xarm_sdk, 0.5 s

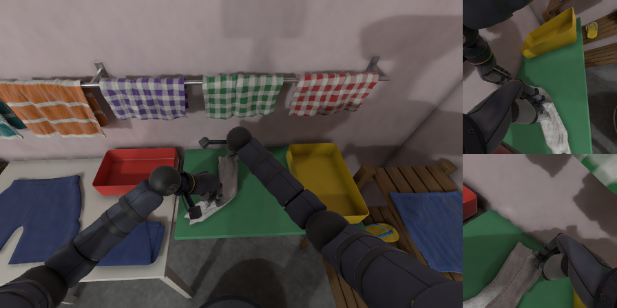R 635 -4 916, -1 0 -100, 100 4 -1, 0, tips 15 46 121, 17 58 125, 3 54 124, -12 51 122, -28 53 109. L 450 64 916, 0 0 -100, -60 80 0, 0, tips 15 -50 120, 26 -56 126, 4 -56 126, -12 -49 122, -28 -51 109. Base. Head 0 50. Camera 127 1 1534, 64 0 -77, 0 -100 0
right.set_servo_cartesian([635.4, -4.0, 916.0, -179.7, 0.2, 92.3])
right.set_gripper_position(0)
right.move_thumb(15.1, 46.5, 120.7)
right.move_index(16.9, 58.1, 125.3)
right.move_middle(3.4, 53.6, 123.8)
right.move_ring(-12.2, 51.1, 121.7)
right.move_little(-28.1, 52.6, 109.3)
left.set_servo_cartesian([450.4, 64.1, 915.6, -179.8, 0.0, -143.1])
left.set_gripper_position(0)
left.move_thumb(14.9, -50.3, 120.4)
left.move_index(25.9, -55.6, 125.6)
left.move_middle(3.6, -56.1, 126.3)
left.move_ring(-12.2, -49.2, 121.7)
left.move_little(-27.8, -50.9, 109.1)
base.move(0.0, 0.0, 0.0)
head.move(0.0, 50.1)

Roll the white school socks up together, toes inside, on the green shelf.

right.set_servo_cartesian([636.3, 5.9, 895.4, -180.1, 0.2, 92.7])
right.move_thumb(19.5, 71.2, 106.7)
right.move_index(19.4, 37.7, 116.9)
right.move_middle(4.3, 47.4, 120.7)
right.move_ring(-12.2, 51.8, 121.7)
right.move_little(-28.0, 52.6, 109.4)
left.set_servo_cartesian([451.8, 72.6, 894.5, -179.9, 0.0, -143.0])
left.move_thumb(19.9, -73.3, 106.6)
left.move_index(19.5, -37.2, 116.8)
left.move_middle(4.7, -44.0, 120.1)
left.move_ring(-12.2, -49.0, 121.7)
base.move(-0.1, 0.0, 0.0)
head.move(0.1, 50.1)
